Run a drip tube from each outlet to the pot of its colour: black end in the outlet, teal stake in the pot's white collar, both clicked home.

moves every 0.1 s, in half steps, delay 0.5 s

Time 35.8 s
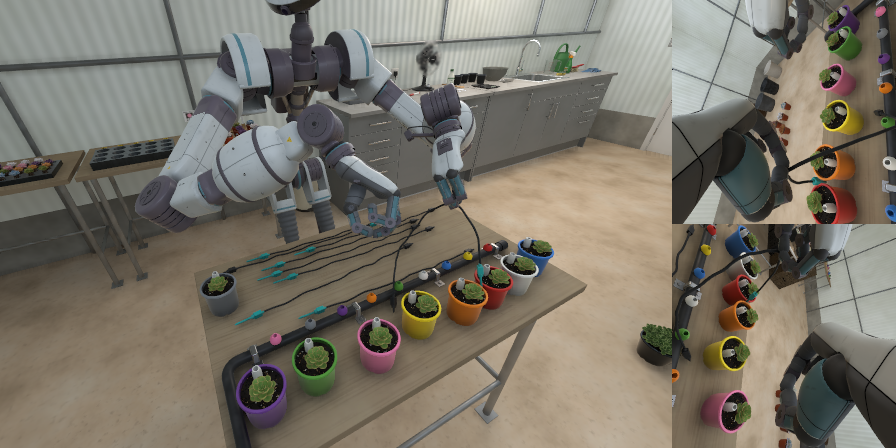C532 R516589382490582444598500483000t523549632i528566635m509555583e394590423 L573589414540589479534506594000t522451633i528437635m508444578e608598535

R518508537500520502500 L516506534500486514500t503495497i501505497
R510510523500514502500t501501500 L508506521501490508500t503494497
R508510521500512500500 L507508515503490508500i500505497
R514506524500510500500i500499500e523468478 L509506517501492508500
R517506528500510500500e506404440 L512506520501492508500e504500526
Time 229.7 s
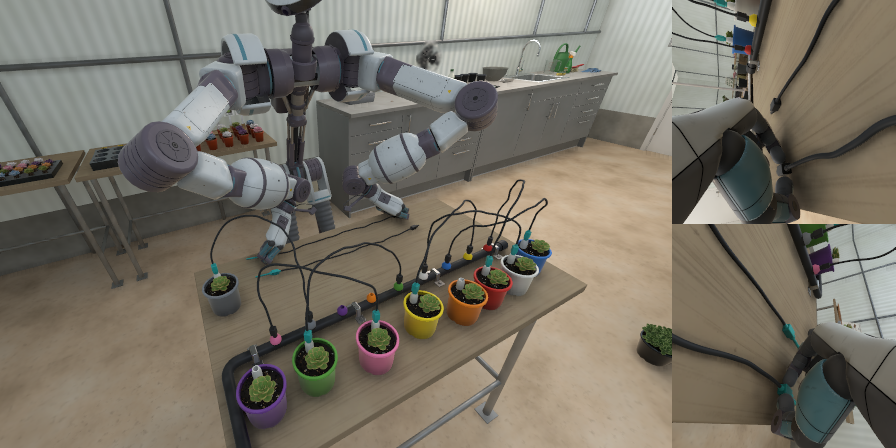C532 R435656451440580497504499400001t525542632i527573634m509554591e406552405 L557656510542572555420500560011t524468633i527428635m509445593e605551492

Rm500500496 Lt500492498i501506497m500501496
R500502500 Lt501489497i502508495
Rt500508497m500501497 Lm500500496
Lt501492498i502510496m500500496
Lt500492498m500500496
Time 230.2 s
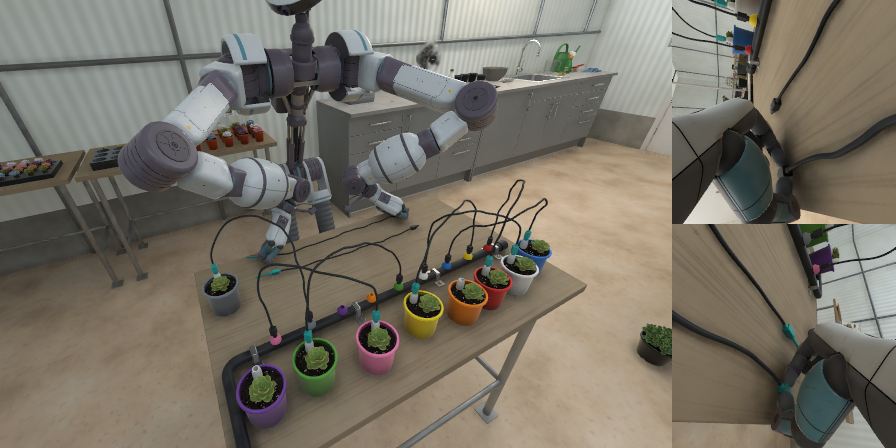C532 R435656451440580497504499400000t525543632i528572635m509554585e406552405 L557655510542572555420500560009t524468633i527433635m509445593e606551492

R500490498t501515493i503484491 L500494502499502504500t501485494i503518490m500500496
R503468495t503524488i505477485m500501500 L501480504493504509500t502477488i504525482m500500496e516472511
R513440482502500498500t503523488m500501499 L501460494488504514500t502475487i505525481m500500496e528448522
R529420465503498493500t502520490i504479487m500501498 L498444478485504517500t502476489i505524483m500500496e533430527
R540410449503498491500t502517492i504482489m500501498 L495432460487504516500t502478490i505523484m500499497e531422529
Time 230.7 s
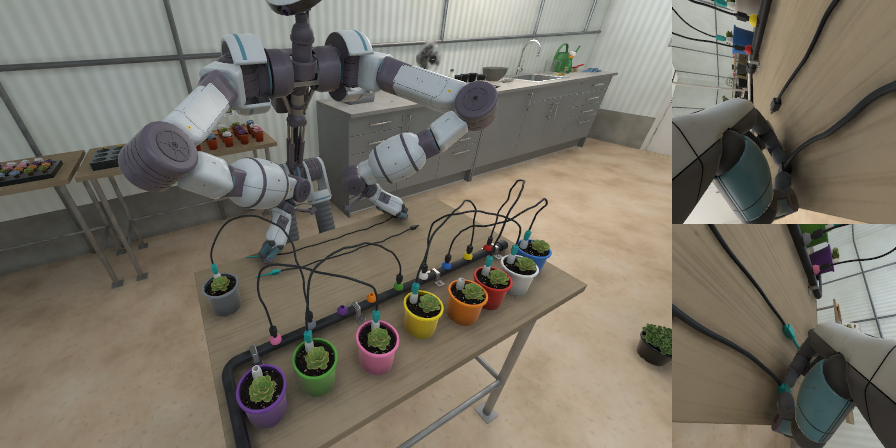C532 R435656451440580497504499400000t525543632i527572635m509555580e406552405 L557655510542572555420500560002t525462632i529433635m509446586e606551492

R545408444503498493500t502519490i504480487m500500499 L493426446488504514500m500499498e524418524
R547408439503498493500 L492420439490504512500i505523483m500499499e517418519
R547410439503498493500t501515493i503483490m500500499 L491420437491504510500t502481491i504520485m500499498e513422518
R545408442503498491500t501511495i503487492 L491420437493502509500t502485494i504517489e509426519
R545406444503498491500 L491420437493502507500t501487495i503515490e507426519
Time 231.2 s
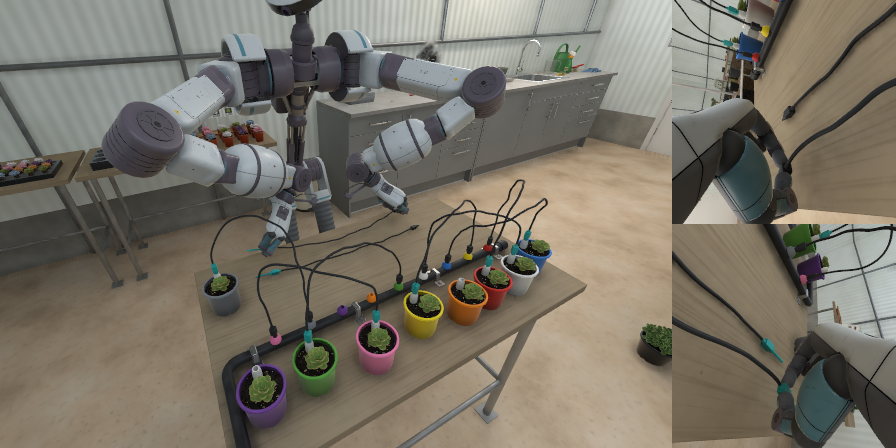C532 R439643446442582497505500400000t525543633i528572636m509556579e402543404 L557647507535580548422497562001t524462633i528434636m509446580e610542496

R545408444505496491500m500500501 L490422439493502507500e505432517
R547408441503496491500 L491420437493502507500e503434520
R545410442503498491500 L489424437495502507500e503438518
R547408439502498489500 L489420435493502507500m500500501e499440518
R544408438504496489500 L487422435493502507500e499444516
